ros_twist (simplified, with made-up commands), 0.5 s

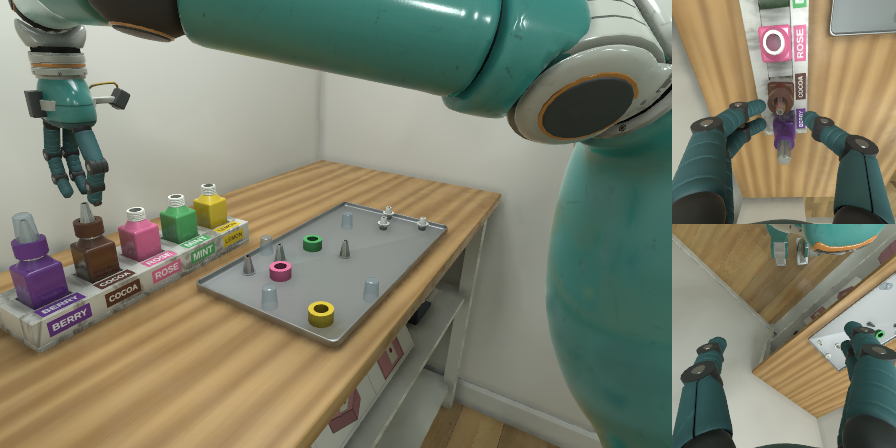R 293 -84 1162, 0 0 -100, 0 100 0, 126, tips 0 -75 146, 12 74 147, -12 74 147. L 388 683 977, 0 1 -100, -82 -57 -1, 40, tips 0 30 145, 12 -28 147, -12 -28 147. Base. Camera -246 528 1170, 87 -30 -39, -31 -95 3

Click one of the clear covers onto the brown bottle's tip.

right_twist: {linear: {x: 0.000, y: 0.000, z: 0.000}, angular: {x: 0.00, y: 0.00, z: 0.00}}
right_gripper: {position: 0.126}
right_thumb: {thumb_x: 0.000, thumb_y: 0.000, thumb_z: 0.000}
right_index: {index_x: 0.000, index_y: 0.000, index_z: 0.000}
right_middle: {middle_x: 0.000, middle_y: 0.000, middle_z: 0.000}
left_twist: {linear: {x: -0.026, y: -0.067, z: 0.005}, angular: {x: -0.01, y: -0.01, z: 0.59}}
left_gripper: {position: 0.041}
left_thumb: {thumb_x: 0.000, thumb_y: 0.000, thumb_z: 0.000}
left_index: {index_x: 0.000, index_y: 0.000, index_z: 0.000}
left_middle: {middle_x: 0.000, middle_y: 0.000, middle_z: 0.000}
cmd_vel: {linear: {x: 0.000, y: 0.000}, angular: {z: 0.000}}
